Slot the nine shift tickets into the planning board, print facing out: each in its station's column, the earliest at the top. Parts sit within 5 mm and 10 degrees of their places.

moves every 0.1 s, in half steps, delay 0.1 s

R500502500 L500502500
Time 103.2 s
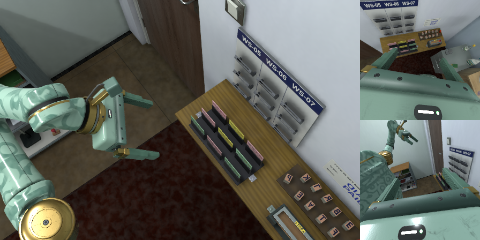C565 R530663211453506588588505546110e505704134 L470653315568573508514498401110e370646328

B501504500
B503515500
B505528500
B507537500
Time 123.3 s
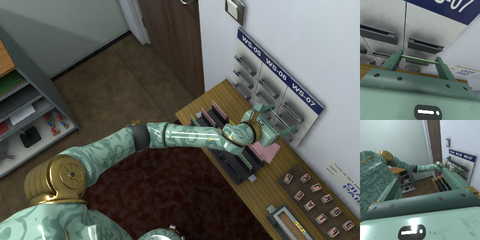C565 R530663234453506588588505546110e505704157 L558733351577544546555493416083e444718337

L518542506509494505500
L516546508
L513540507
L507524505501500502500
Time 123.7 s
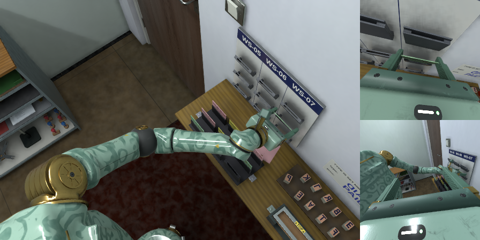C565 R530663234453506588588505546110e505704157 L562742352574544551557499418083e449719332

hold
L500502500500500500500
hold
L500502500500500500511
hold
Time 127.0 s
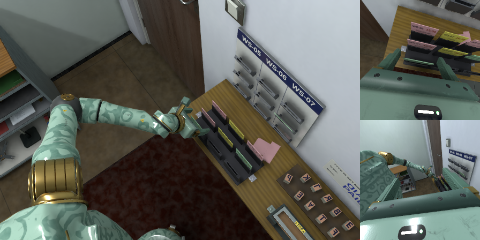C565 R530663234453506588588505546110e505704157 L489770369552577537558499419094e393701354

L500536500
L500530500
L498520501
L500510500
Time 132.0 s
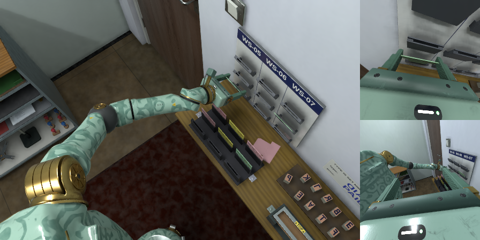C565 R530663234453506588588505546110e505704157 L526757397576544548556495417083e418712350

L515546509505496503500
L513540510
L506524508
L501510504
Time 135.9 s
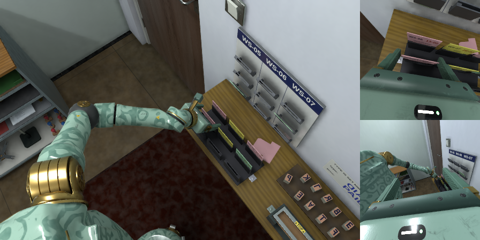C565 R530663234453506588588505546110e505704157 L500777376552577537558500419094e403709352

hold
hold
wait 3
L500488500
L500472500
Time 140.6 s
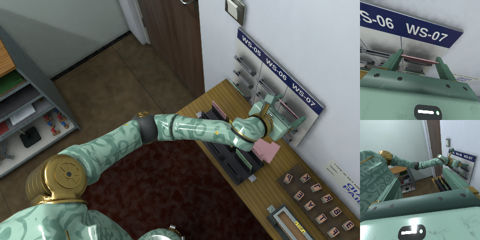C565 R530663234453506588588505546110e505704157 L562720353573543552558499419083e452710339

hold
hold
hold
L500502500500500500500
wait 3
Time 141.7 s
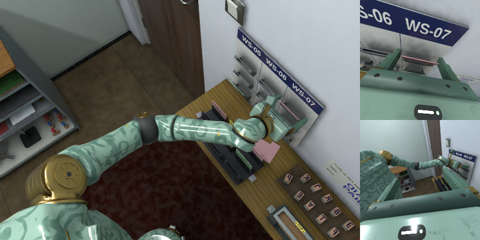C565 R530663234453506588588505546110e505704157 L562721353574543552558499419094e452711339

L478498485500500503500
L458506472498500504500
L439516459497500505500
L431540455493500511500
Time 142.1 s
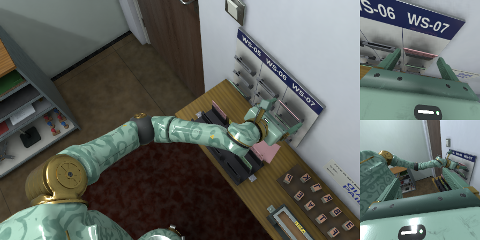C565 R530663234453506588588505547110e505704157 L554721347573545552558499419094e446714340

L431564458490500516500
L437582463486500521500
L444590468485500522500
L449596471483500524500
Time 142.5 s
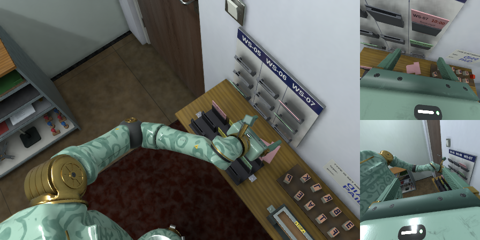C565 R530663234453506588588505547110e505704157 L541736339566559546558500419094e438719339

L452600474483500524500
L459598477485500522500
L465596482486500518500e482518484
L474584487490500513500e486516486
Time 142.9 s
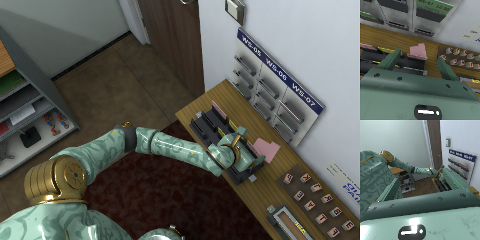C565 R530663234453506588588505546110e505704157 L532757335556573539558500419094e433723336

L483570491495500507500
L491550495498500504500
L493534495
L498516497
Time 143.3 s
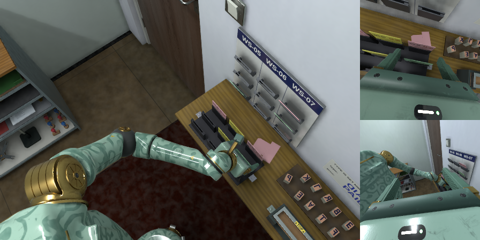C565 R530663234453506588588505546110e505704157 L530768333553576537558500418094e431725335

hold
L500502500
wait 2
L500508500
L500518500
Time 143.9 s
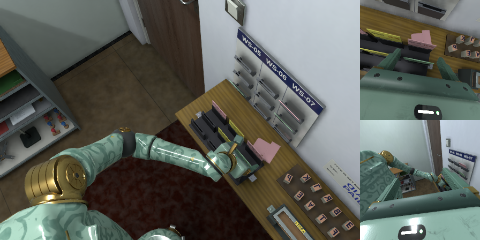C565 R530663234453506588588505546110e505704157 L530769333553576537558500418094e431725334

L500530500
L500538500
L500532500
L498522501
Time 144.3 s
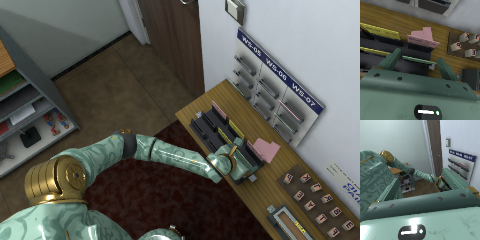C565 R530663234453506588588505546110e505704157 L530775333553576537558500418094e431726333

L498512501
hold
hold
L500502500500500500486
hold
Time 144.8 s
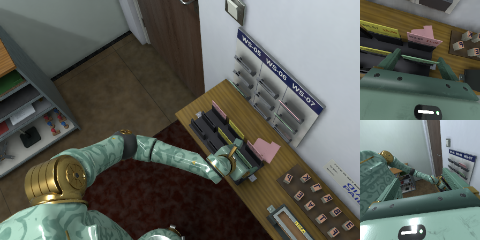C565 R530663234453506588588505546110e505704157 L530777333553576537558500418094e431726333

hold
hold
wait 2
L499488498
L499472498
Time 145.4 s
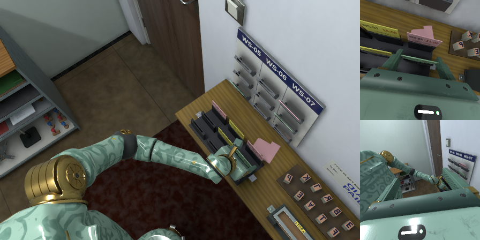C565 R530663234453506588588505546110e505704157 L530776333553576537558500418083e431726333

L500458500
L500450500
L500442500
L500436500
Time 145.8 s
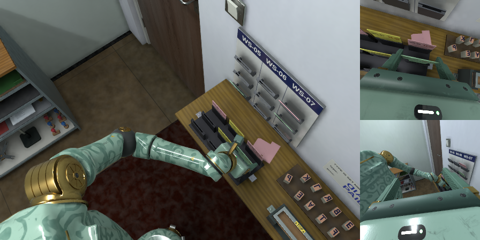C565 R530663234453506588588505547110e505704157 L530767333553576537558500418083e431724335

L501422504500500497500
L501410512502500496500
L503402523505500491500e505482519
L502400534506500485500e496480524
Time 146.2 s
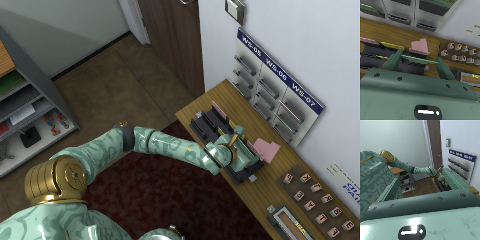C565 R530663234453506588588505547110e505704157 L530746336555574538558499418083e432721339

L500404546509500480500
L501408553510502477500
L502410560510502474500
L501414566512502473500
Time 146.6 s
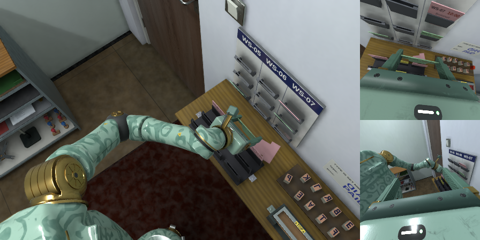C565 R530663234453506588588505547110e505704157 L530729345565564542557496418083e430716345

L504418573510500474500
L508422575510500477500
L517436576508500481500e490464526
L525450570507500487500e502472519
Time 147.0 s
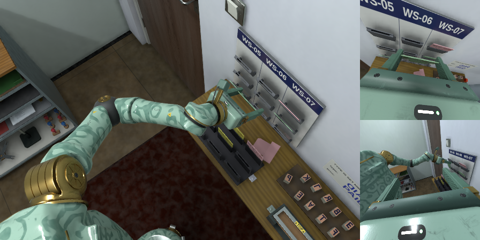C565 R530663234453506588588505546110e505704157 L532710362575547546556492417083e423705355

L529470556504500492500e515482509
L531490539
L524502524
L517506515
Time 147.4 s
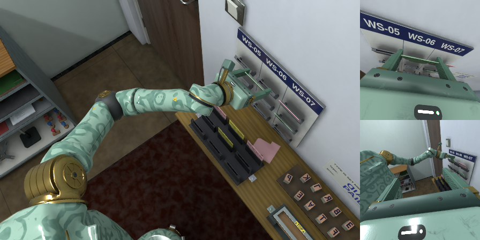C565 R530663234453506588588505546110e504704157 L539707372577544546555491417083e427703356

L508504507
hold
hold
L503508500
L507512505
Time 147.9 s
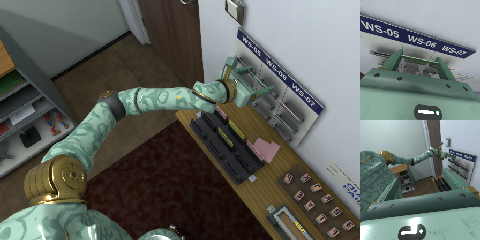C565 R530663234453506588588505546110e504704157 L540707373577544546555491417083e428703355

L508512507
L506510508
L503510508
L501510507502500499500
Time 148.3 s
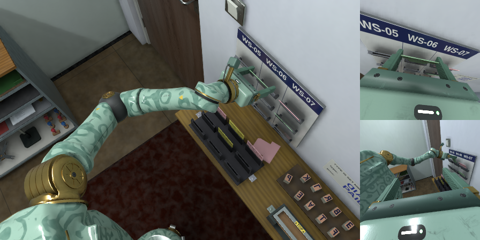C565 R530663234453506588588505546110e504704157 L541709374577544546555491417083e429704355

L502516506504498502500
L507522502507496505500
L516534500508496507500
L519544505509496505500
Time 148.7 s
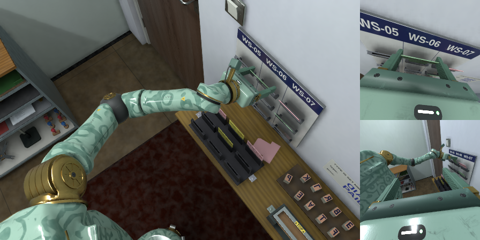C565 R530663234453506588588505546110e504704157 L543713375575544549557495418083e431705353

L518544506505496503500
L513538507
L508524504
hold
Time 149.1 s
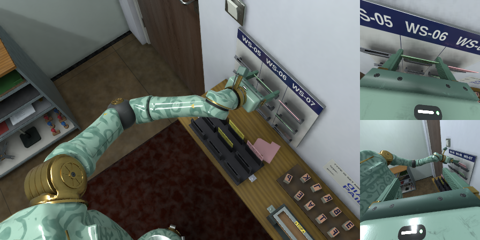C565 R530663234453506588588505547110e504704157 L546720376574543552558498419083e434708350

hold
hold
L501508502502500499500
L501510502503500498500
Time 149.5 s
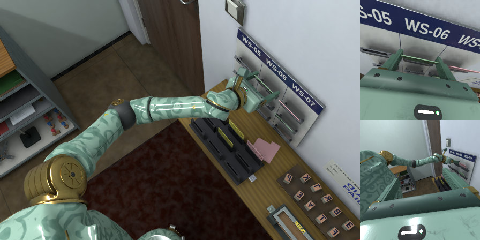C565 R530663234453506588588505546110e504704157 L547721376574543552558499419083e434708350

L501512502
hold
hold
L501504502500500500500
hold
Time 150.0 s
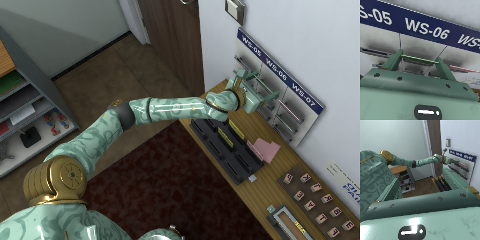C565 R530663234453506588588505546110e504704157 L546721376575541552558499419083e434708350

hold
hold
L500502500
hold
hold
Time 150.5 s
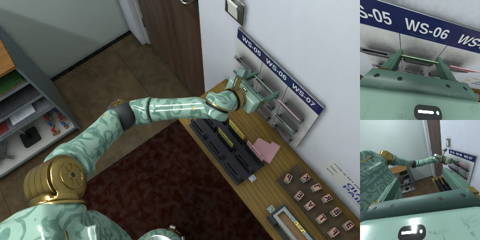C565 R530663234453506588588505546110e504704157 L546721376575541552558499418083e433708350

hold
L500502500500500500511
hold
hold
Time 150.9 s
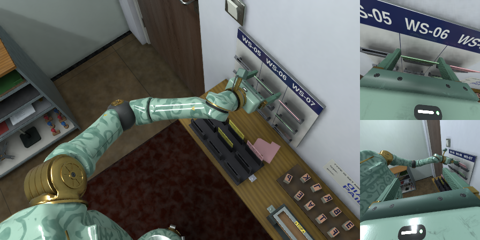C565 R530663234453506588588505546110e504704157 L547721376574541552558499418094e433708350

hold
L496502498
L484502490
L468506479500500503500
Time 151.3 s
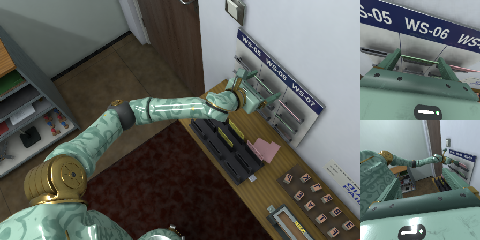C565 R530663234453506588588505546110e504704157 L545721375575541552558499418094e432709350

L445520462496500508500
L426540449491500512500
L425566447488500517500
L432586452486500524500e458514495
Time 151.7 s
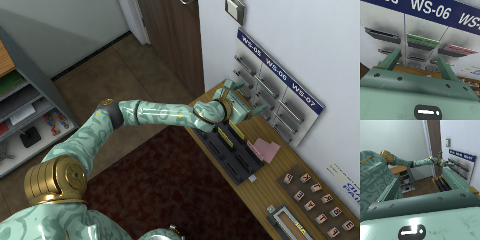C565 R530663234453506588588505547110e504704157 L532728366571550550558499419094e422710352

L437602458481500528500
L443608463480500529500
L451612470481500528500
L459610474483500524500
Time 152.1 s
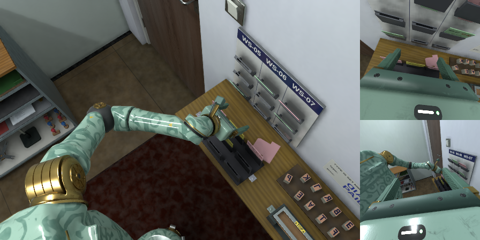C565 R530663234453506588588505546110e505704157 L520750358559569542558500419094e416712350

L468598479488500517500
L479580486493500511500e495520481
L488558491497500505500
L493534495
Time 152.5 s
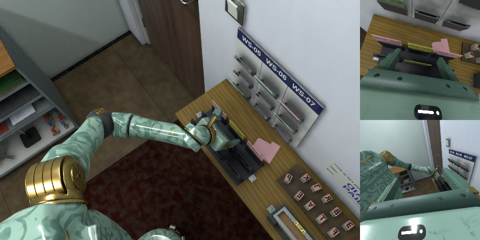C565 R530663234453506588588505546110e505704157 L515766355553576537558500419094e415715347

L496516498
hold
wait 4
L501500502
hold
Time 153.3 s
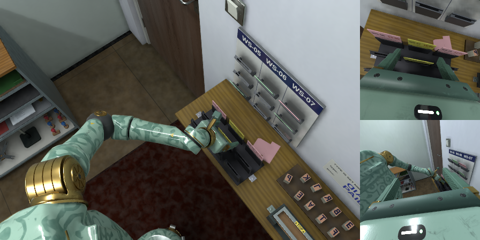C565 R530663234453506588588505546110e504704157 L515769354553576537558500418094e415717346

hold
L500504500
L499512498498498501500
L499522498
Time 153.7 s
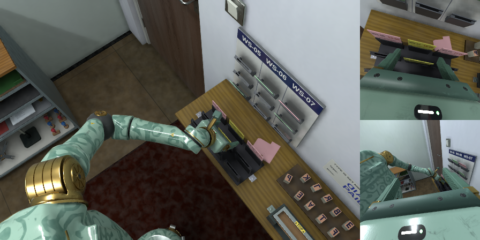C565 R530663234453506588588505546110e504704157 L515769355552577537558500419094e415717346

L500532500
L500536500
L500530500
L500520500
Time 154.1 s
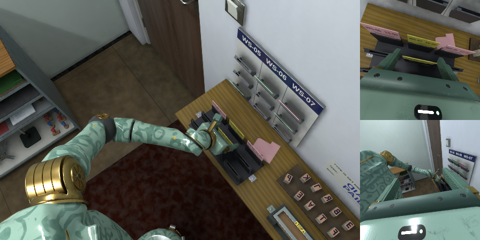C565 R530663234453506588588505546110e504704157 L515776354552577537559499419094e416719344

L500510500
hold
hold
L500502500500500500486
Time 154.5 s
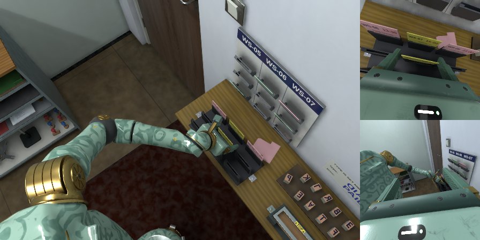C565 R530663234453506588588505546110e504704157 L515777354552577537559499419094e416719344

hold
hold
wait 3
L499488498
L499472498
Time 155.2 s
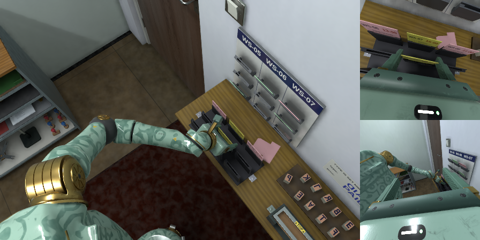C565 R530663234453506588588505546110e504704157 L515777354552577537559499419083e416719344

L498458501
L500450500
L500442500
L500436500e498482517
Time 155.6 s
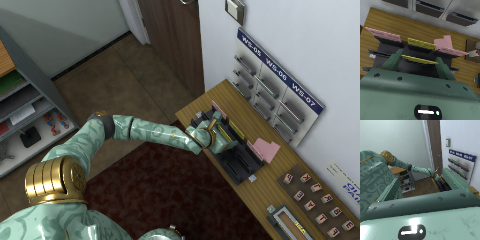C565 R530663234453506588588505547110e504704157 L515768355552577537559499419083e415716346

L501422504502502499500e499476521
L503408513502502496500e498468527
L503400526505500491500
L500400536506500485500
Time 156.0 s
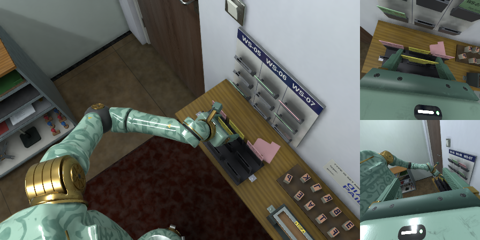C565 R530663234453506588588505547110e504704157 L515749357554575538558499419083e414709352

L499404547509502480500
L498408555511502476500e466444532
L500410561510502474500e463446527
L502414567510502474500
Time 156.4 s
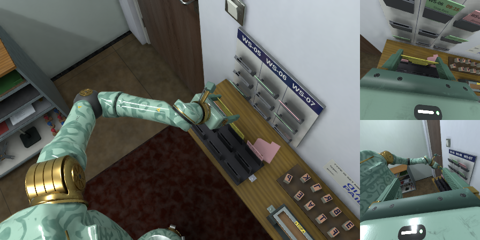C565 R530663234453506588588505547110e504704157 L515731366563565542557496418083e409700358

L504418573510502474500
L507426576510500477500
L514436576508500481500
L524450573507500487500
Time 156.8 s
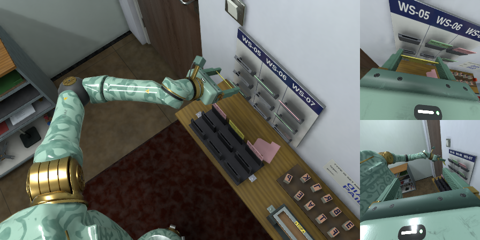C565 R530663234453506588588505546110e504704157 L516712383575548545555492417083e403688363

L529470559504500492500
L529488543502500496500
L524500527
L517504515
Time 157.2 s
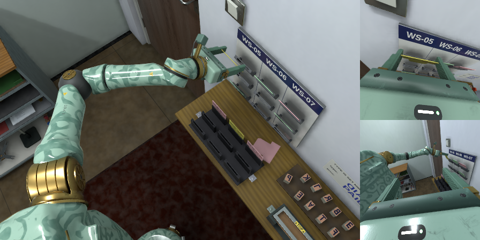C565 R530663234453506588588505546110e504704157 L521706394577544546555491417083e407685364

L507506505
hold
hold
hold
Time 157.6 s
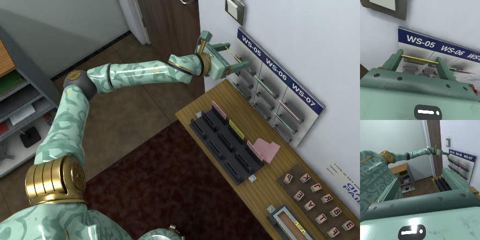C565 R530663234453506588588505546110e504704157 L524707396578543546554491417083e409686364

L500502500
hold
L502508506
L505512509
L506512511
L505512509500498500500
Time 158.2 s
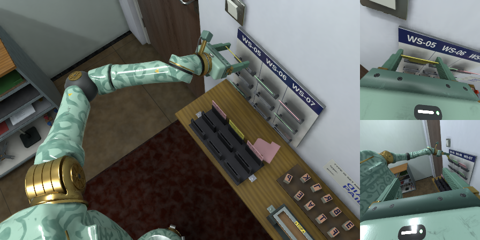C565 R530663234453506588588505546110e504704157 L524708397578543546554491417083e410687364

L502510509
L501512507
L504516505504498502500
L510522503508496504500
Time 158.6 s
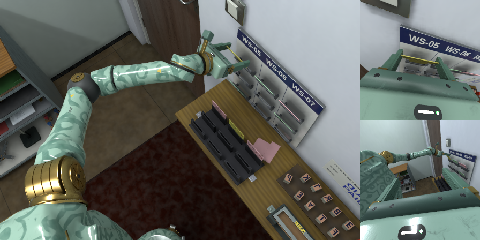C565 R530663234453506588588505546110e504704157 L525711399577543547555491417083e411690363

L514534504509496505500
L516544508508496504500
L517546509505496503500
L513540507e523530484
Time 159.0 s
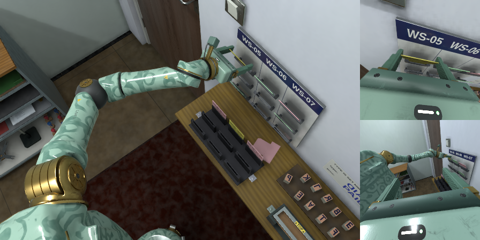C565 R530663234453506588588505546110e504704157 L529718399574543551558498418083e417697360

L507524505
hold
hold
hold
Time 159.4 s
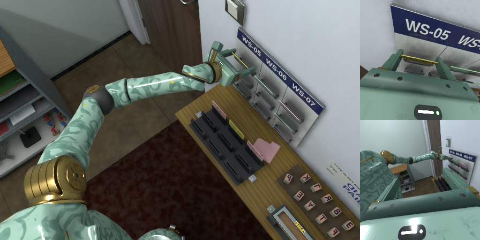C565 R530663234453506588588505547110e504704157 L530721400574543552558499419083e418699359

L498506501500500500511
hold
hold
L500500500
L498498497
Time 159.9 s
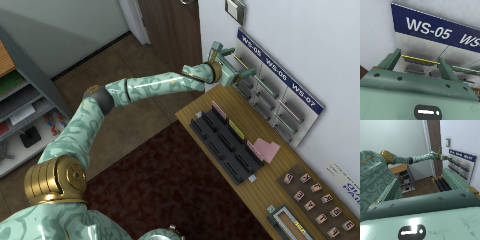C565 R530663234453506588588505546110e504704157 L530722400574543552558499419094e418700359

L487496490
L474498480
L457512468498500504500
L444534455495500509500
